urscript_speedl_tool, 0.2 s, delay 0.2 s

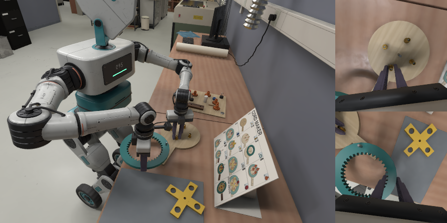R -48 630 492, 0 100 0, 5 0 -100, 36. L 103 698 735, 0 100 0, 99 0 17, 21. Base. Camera 730, 5 59 81, 100 -8 0

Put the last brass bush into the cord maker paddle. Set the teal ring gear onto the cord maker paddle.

speedl(in_tool([0.000, 0.000, 0.000, 0.00, 0.00, 0.00]), a=5) # right
rq_move(202) # right
speedl(in_tool([0.002, 0.000, -0.038, 0.00, 0.00, 0.00]), a=5) # left
rq_move(213) # left
set_base([0.000, 0.000, 0.00])
